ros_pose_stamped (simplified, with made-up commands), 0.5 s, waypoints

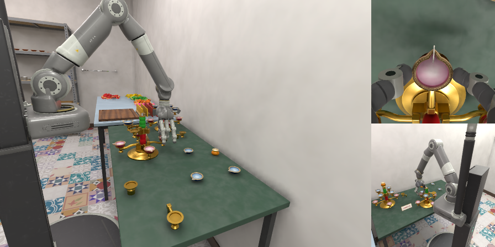R 532 -90 94, -4 -2 -100, -25 -97 3, 52, tips 0 -40 176, 30 95 177, 0 36 178, -30 95 176. Base. Camera -24 -896 455, 64 71 -28, 75 -66 5
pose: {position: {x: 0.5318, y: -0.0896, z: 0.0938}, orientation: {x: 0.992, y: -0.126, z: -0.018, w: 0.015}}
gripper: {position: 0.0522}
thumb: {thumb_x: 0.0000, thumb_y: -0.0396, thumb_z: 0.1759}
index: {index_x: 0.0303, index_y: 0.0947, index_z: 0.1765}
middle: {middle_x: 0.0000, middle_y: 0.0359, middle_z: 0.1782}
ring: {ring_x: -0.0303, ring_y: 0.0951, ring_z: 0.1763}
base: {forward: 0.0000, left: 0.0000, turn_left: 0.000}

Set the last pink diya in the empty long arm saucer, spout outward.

pose: {position: {x: 0.5318, y: -0.0896, z: 0.0940}, orientation: {x: 0.992, y: -0.126, z: -0.018, w: 0.014}}
gripper: {position: 0.0643}
thumb: {thumb_x: 0.0000, thumb_y: -0.0450, thumb_z: 0.1760}
index: {index_x: 0.0303, index_y: 0.1117, index_z: 0.1675}
middle: {middle_x: 0.0000, middle_y: 0.0423, middle_z: 0.1782}
ring: {ring_x: -0.0303, ring_y: 0.1121, ring_z: 0.1673}
